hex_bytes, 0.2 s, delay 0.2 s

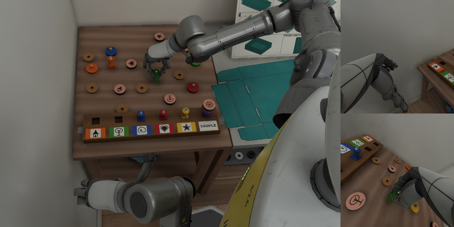R 17 894 705, 1 100 0, -100 1 1, 8, tips 17 39 133, 26 62 135, 6 63 135, -11 44 66. L -105 791 243, -3 94 35, 100 2 4, 104, tips 9 10 133, 25 -112 135, 6 -113 135, -11 -113 131. Base. Camera 1718, 6 86 51, 100 -7 0

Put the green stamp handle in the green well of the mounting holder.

9DE92F764800800800FFF8008008008008008008008008008008037EF800800800800800800000800800800800800800800800800800800800800800800
